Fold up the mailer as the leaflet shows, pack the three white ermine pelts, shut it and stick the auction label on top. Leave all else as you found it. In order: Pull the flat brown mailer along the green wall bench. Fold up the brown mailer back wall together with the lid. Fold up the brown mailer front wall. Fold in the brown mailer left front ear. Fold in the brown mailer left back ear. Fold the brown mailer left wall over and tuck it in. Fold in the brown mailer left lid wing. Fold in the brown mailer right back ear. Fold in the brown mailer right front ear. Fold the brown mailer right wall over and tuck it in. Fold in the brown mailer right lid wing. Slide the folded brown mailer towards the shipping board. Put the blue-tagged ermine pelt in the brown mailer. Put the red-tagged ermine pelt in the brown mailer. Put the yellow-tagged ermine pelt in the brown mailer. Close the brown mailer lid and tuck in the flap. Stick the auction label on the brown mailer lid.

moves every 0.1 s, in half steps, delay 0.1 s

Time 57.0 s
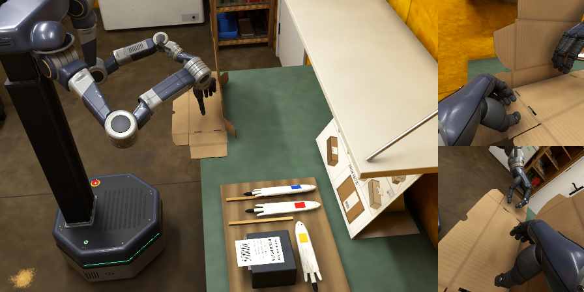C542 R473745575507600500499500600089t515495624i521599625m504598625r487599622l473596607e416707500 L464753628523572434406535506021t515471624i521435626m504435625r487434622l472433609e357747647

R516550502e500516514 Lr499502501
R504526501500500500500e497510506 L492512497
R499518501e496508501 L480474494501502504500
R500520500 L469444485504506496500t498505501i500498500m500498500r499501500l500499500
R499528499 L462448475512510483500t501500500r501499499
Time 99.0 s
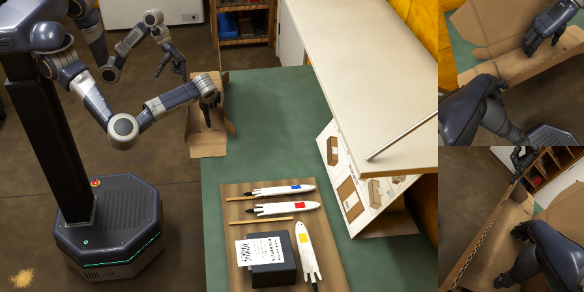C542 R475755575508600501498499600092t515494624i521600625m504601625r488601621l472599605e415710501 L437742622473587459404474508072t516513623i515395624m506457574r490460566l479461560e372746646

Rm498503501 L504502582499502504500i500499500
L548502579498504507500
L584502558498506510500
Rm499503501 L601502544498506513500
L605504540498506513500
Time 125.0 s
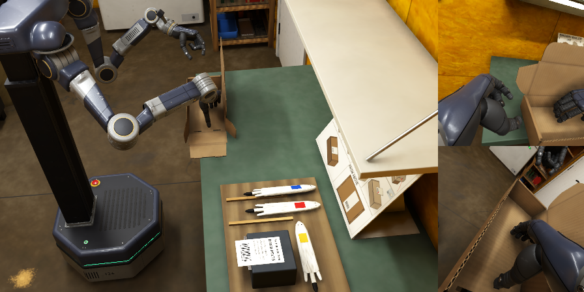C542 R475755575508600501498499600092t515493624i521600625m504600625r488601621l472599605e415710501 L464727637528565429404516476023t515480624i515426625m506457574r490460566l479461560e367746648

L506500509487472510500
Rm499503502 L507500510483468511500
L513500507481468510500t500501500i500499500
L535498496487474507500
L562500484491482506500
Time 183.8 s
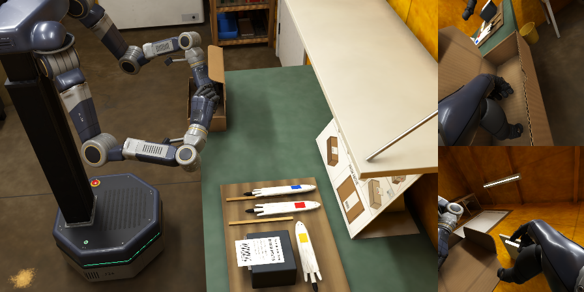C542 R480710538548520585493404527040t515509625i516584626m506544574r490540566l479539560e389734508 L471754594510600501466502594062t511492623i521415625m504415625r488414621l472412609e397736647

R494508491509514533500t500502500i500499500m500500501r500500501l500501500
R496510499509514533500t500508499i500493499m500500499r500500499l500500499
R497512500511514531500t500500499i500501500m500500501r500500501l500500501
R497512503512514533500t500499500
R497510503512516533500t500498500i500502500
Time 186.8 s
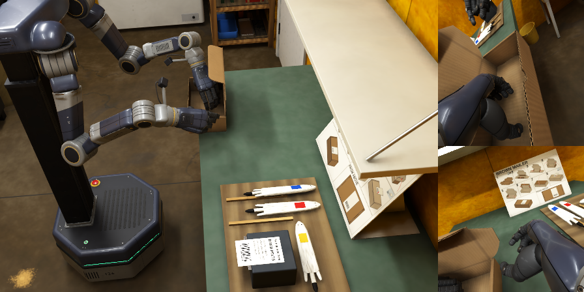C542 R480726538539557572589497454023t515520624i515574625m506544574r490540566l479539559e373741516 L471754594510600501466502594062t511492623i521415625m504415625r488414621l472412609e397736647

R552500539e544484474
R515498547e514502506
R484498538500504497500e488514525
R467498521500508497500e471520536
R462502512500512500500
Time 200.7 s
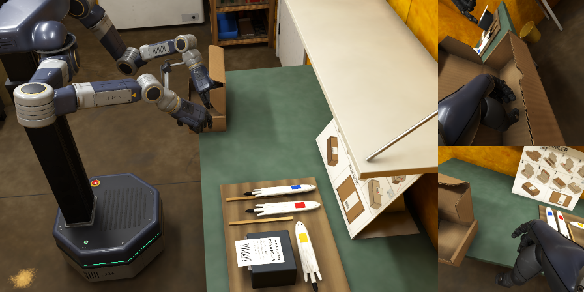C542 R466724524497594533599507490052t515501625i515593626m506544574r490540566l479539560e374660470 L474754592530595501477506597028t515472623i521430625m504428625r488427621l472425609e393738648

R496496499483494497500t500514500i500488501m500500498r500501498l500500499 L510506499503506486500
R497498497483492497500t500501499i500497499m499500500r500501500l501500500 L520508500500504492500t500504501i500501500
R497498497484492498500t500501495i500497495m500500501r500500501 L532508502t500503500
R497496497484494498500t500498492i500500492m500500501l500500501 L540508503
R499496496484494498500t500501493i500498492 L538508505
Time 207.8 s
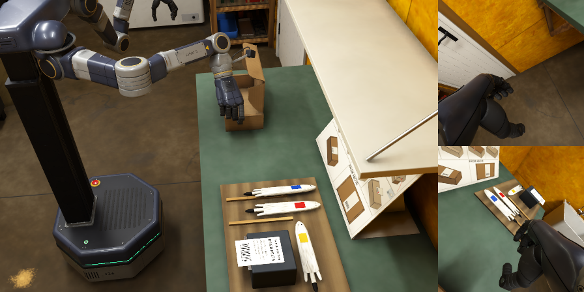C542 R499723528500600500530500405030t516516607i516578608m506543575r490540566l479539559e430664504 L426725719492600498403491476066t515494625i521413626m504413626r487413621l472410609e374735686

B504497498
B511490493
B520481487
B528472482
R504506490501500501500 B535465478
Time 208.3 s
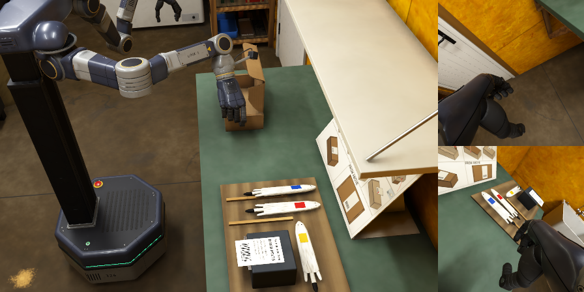C542 R504722516500600499526499404030t516516607i516578608m506543575r490540566l479539559e435664494 L438726709492600498403492479066t515494625i521413626m504413626r487413621l472410609e386735677

B540460475
R497498497 B543457472
B544456471
B544456472
B542458473
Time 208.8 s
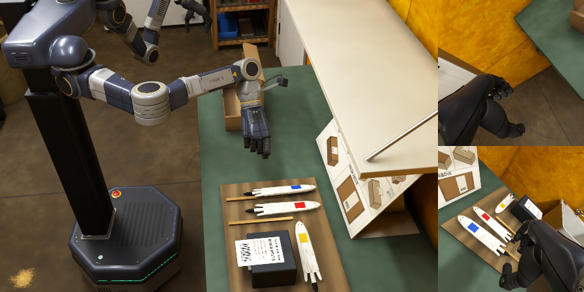C542 R519723480500600500517500401030t516516607i516578608m506543575r490540566l479539559e449664462 L471726679491600499401491488066t515494625i521413626m504413626r487413621l472410609e419735650

B538462475
B533468479
B526474483
B518482488
B509491494
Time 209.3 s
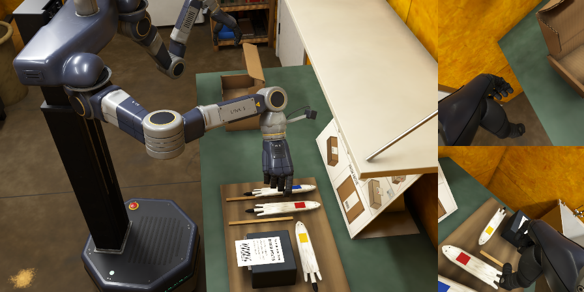C542 R528723448500600500509500400030t516516607i516578608m506543575r490540566l479539559e456664439 L497725651491600500400491497066t515494625i521413626m504413626r487413621l472410609e441735629

hold
hold
hold
hold
hold
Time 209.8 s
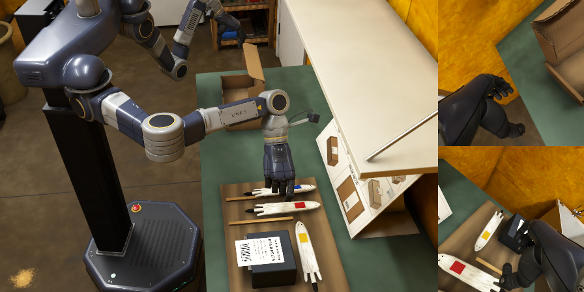C542 R528722448500600500508500400030t516516607i516578608m506543575r490540566l479539559e456664439 L498725650492600499400492497066t515494625i521413626m504413626r487413621l472410609e441735628

hold
hold
hold
R497498500 L497500500
R499502499e503500503 Le497498494
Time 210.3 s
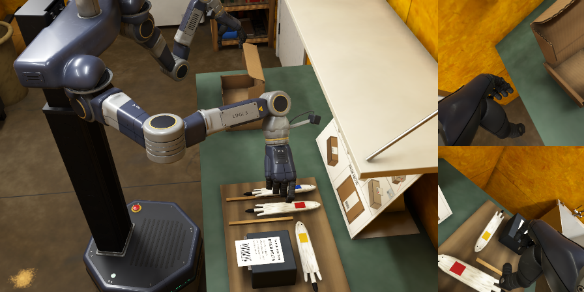C542 R529723447500600500508500400030t516516607i516578608m506543575r490540566l479539559e456664438 L498725650491600500400491497066t515494625i521413626m504413626r487413621l472410609e441735628

Re504494501 L499500499e492492489
R497500500e504488501 Le486486486
Re504486501 Le483484483
Re506488503 Le485484481
R499498501e504490504 Le489484486
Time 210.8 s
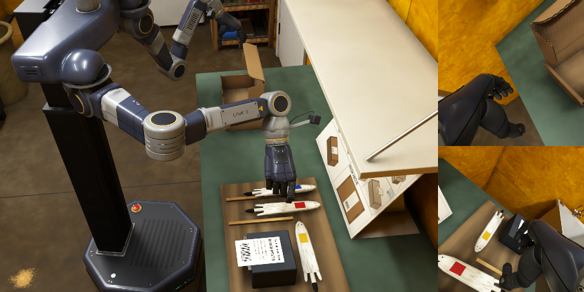C542 R529723447500600500508500400030t516516607i516578608m506543575r490540566l479539559e457661439 L498726649491600500400491497066t515494625i521413626m504413626r487413621l472410609e438731624

Re503492503 L500498500e493488490
hold
L497498500
hold
L497498500
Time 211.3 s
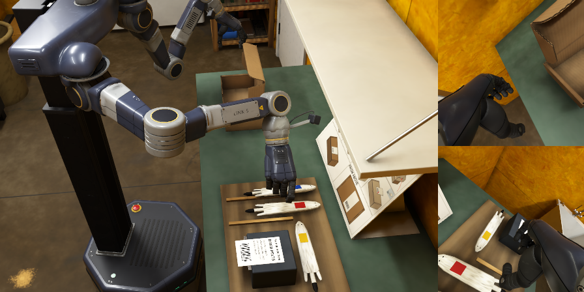C542 R529723447500600500508500400030t516516607i516578608m506543575r490540566l479539559e457660439 L499726649491600500400491497066t515494625i521413626m504413626r487413621l472410609e437730623

hold
R499500504
R504506535
R510512568
R513514582
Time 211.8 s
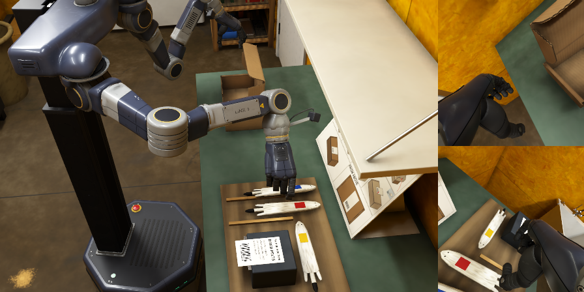C542 R531725457500600500508500400030t516516607i516578608m506543575r490540566l479539559e461662443 L499725649491600500400491497066t515494625i521413626m504413626r487413621l472410609e437730623

R513516585e542508552
R513522582
R510528574
R506542552
R504554530
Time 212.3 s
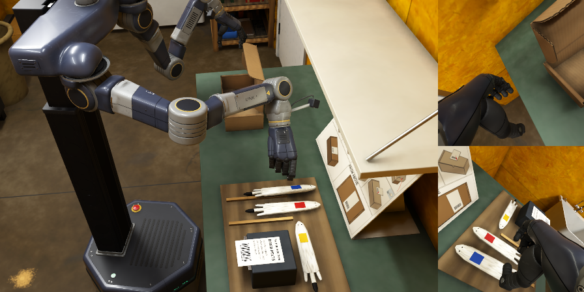C542 R534732475500600500508500400030t516516607i516578608m506543575r490540566l479539559e470667456 L499726650491600500400491497066t515494625i521413626m504413626r487413621l472410609e437730623

R500562511
R497558503e501530513
R497536500e501510507
Re500502503
hold
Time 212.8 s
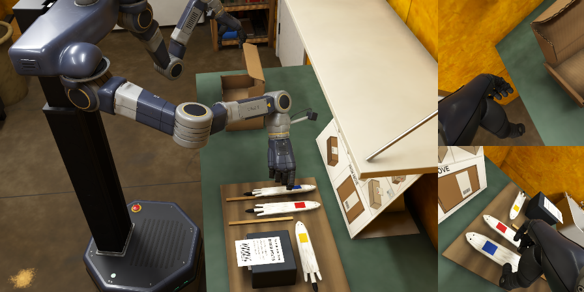C542 R534744477500600500509500400030t516516607i516578608m506543575r490540566l479539559e471673459 L499726650491600500400491497066t515494625i521413626m504413626r487413621l472410609e437730623

hold
hold
hold
R503524500500498500500
R507548502
R504546501500498500500
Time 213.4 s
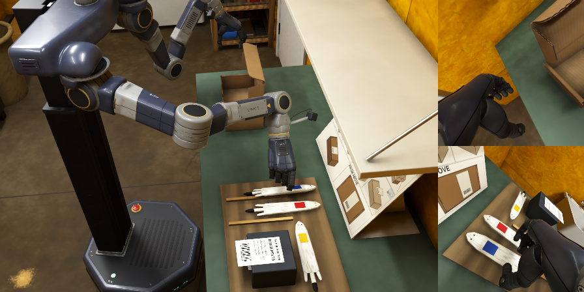C542 R535749477500600500509500400030t516516607i516578608m506543575r490540566l479539559e471676461 L499726650491600500400491497066t515494625i521413626m504413626r487413621l472410609e437730623

R500532500
R497524500
R496522499
R497512497
R497504500
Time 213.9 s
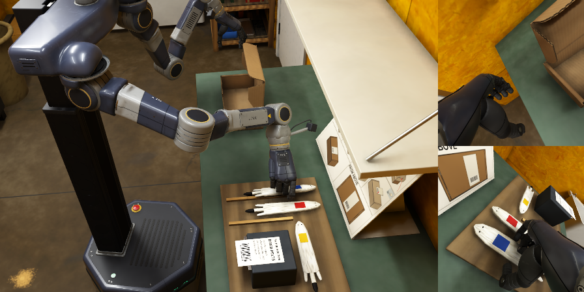C542 R535756477500600500510500400030t516516607i516578608m506543575r490540566l479539559e471680463 L499726650491600500400491497066t515494625i521413626m504413626r487413621l472410609e437729623

hold
hold
Rt500503500i500496500
Rt501512500i501488500
hold
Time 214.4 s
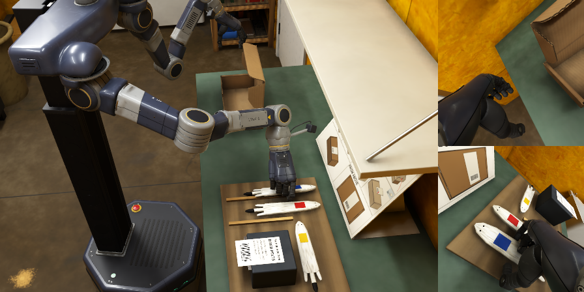C542 R535756477500600500510500400022t516522607i516574609m506543575r490540566l479539559e471680463 L499726650491600500400491497066t515494625i521413626m504413626r487413621l472410609e437729623

Rt502510499i500501499
Rt501505499
Rt500495500i501496499
Rt499493500i501491499m500500498r500500498l500500499
Rt499495499m500500497r500500497l501500497
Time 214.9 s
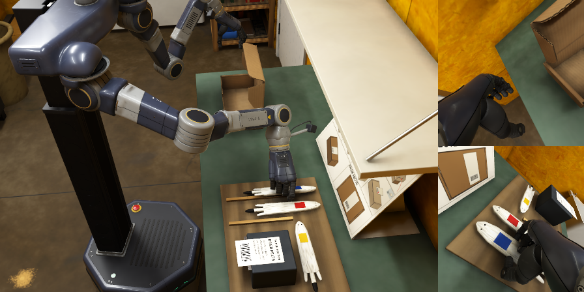C542 R535756477500600500510500400020t517524607i517574608m506544574r490540566l478539559e471680463 L499726650491600500400491497066t515494625i521413626m504413626r487413621l472410609e437729623

Ri501492498m500500497r500500497
Rt500501499i501493498m500500497r500500497l501501497
Rt500502500i501493498m500500497r500500497l501500498
Rt500501500m500500497r500500497l500500498
R497498500500500500500m500500497r500500497l500500498
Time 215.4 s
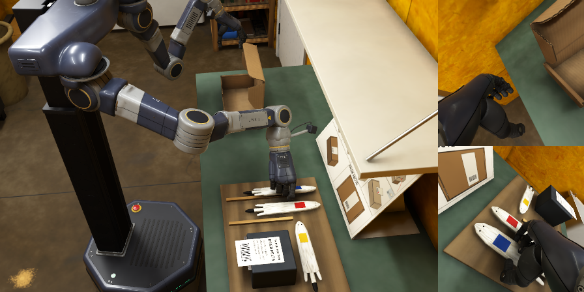C542 R535756476500600500510500400019t517524606i517572608m506544569r490540561l479540555e470680463 L499725649491600500400491497066t515494625i521413626m504413626r487413621l472410609e437729623

Rm500500497r500501497l500500498
Rt500502500i501492498m500500497l500501498
Rt500503499m500500497r500501498l500501498
Ri501492497m500500497r500501498
Rm500501498
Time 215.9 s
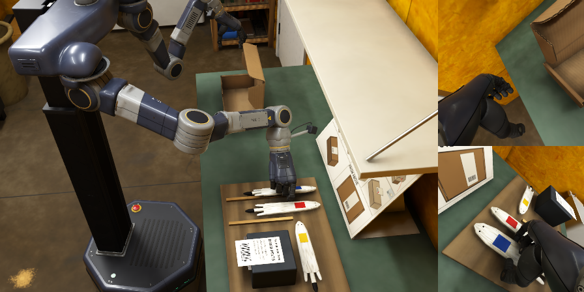C542 R535756476500600499509499400017t516525606i517570608m506544564r490541557l478541552e470680462 L499725649491600500400491497066t515494625i521413626m504413626r487413621l472410609e437729623

R498500510r500501499l500501499
R498500516m500501499r499501499
R498500518503498500500r499502499
hold
Rt501500500
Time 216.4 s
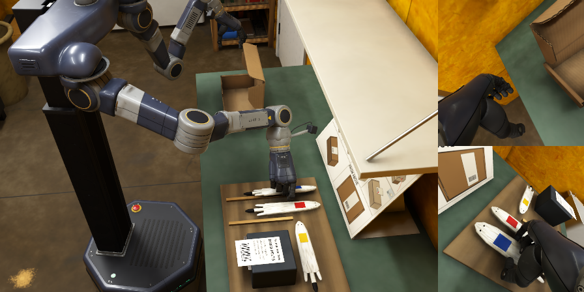C542 R535756476500600500509500400017t516526605i517571608m506545563r490543556l478542551e470680463 L499725649491600500400491497066t515494625i521413626m504413626r487413621l472410609e437729623

hold
Rt500501500
hold
L497500503
L499502504
hold
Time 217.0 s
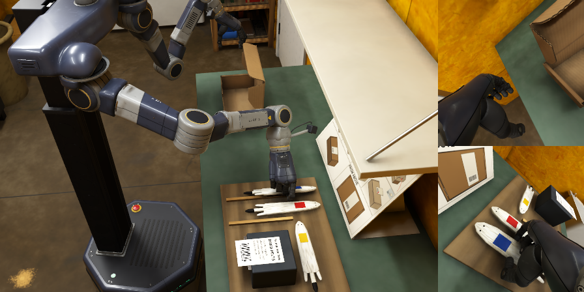C542 R535756476500600500509500400017t517527605i517571608m506545563r490543556l478542551e471680463 L498725649491600500400491497066t515494625i521413626m504413626r487413621l472410609e437730623

hold
R498492513
R498484513 L497498503
R498476513 L497498503
R497470511i502490496
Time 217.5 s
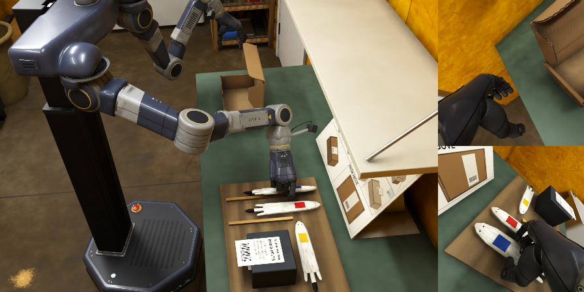C542 R535754478499600501510501401014t517527605i517566607m506545563r490543556l478542551e471679462 L499726650491600500400491497066t515494625i521413626m504413626r487413621l472410609e437729623

R497470500t501503500i501496500
R499482496t501503501i500500502m500499512r500497510l501497509
Rt501503501
Rt500499501l501498507
Rt500502499i500497499m500500501r500500501l500500501
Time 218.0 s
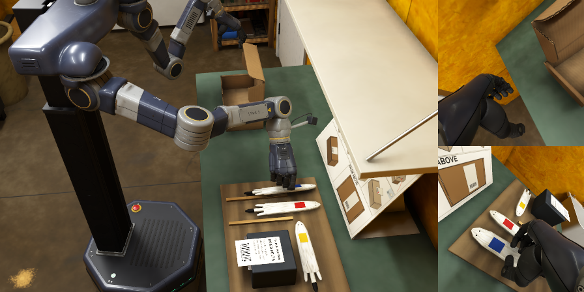C542 R535750478500600500510500401008t518530606i518562607m506543573r490540565l479539559e471677462 L499726650491600500400491497066t515494625i521413626m504413626r487413621l472410609e437729623

Rt500500501i499500500m500500501r500500501l500501500
Rt500503500i500498500m500500499r501500500
R500498500t500501500i500500501
R501496501500502500500t500499499i500502500m500501500
R503494503500504500500t499493501i499508500m500500501
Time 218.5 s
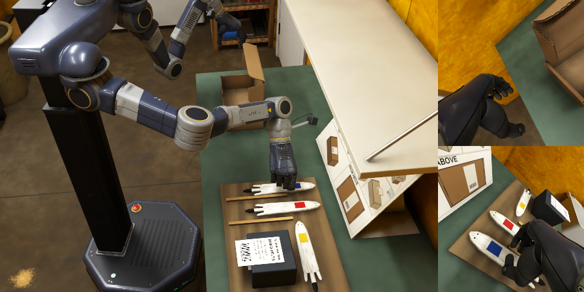C542 R536750478500600500510500400006t518532606i518561607m506544573r491540565l479540559e471677462 L499726650491600500400491497066t515494625i521413626m504413626r487413621l472410609e437729623

R503494503500506500500t500491502i499509500r499500501
R504496504t500493501i499507500
R504496504499504499500t499493500i499507500
R504494504499504499500t499494499i499507500l500499500
R503494503501504499500t498493500i499507500
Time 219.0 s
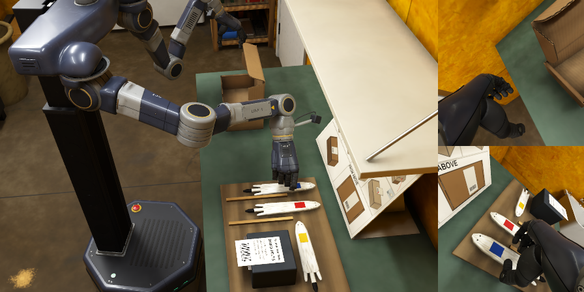C542 R537748480500600500505500400024t517520607i517574607m506544574r490540566l478539560e472677465 L499726650491600500400491497066t515494625i521413626m504413626r487413621l472410609e437729623

R501506501
R500528500500502500500t500497500
R497538500t500499500
R496532499
R499524499
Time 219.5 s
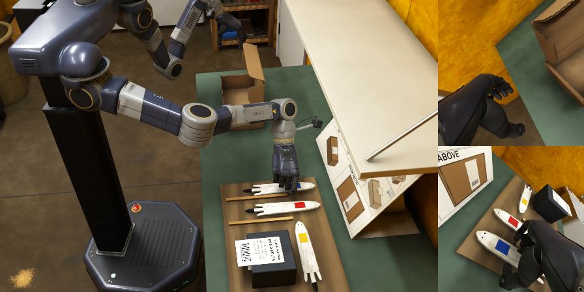C542 R538755480500600500504500400030t516516607i516578607m506544574r490540566l478539560e472681468 L499726650491600500400491497066t515494625i521413626m504413626r487413621l472410609e437729623

R497522497
R496516499
R497508500
hold
hold
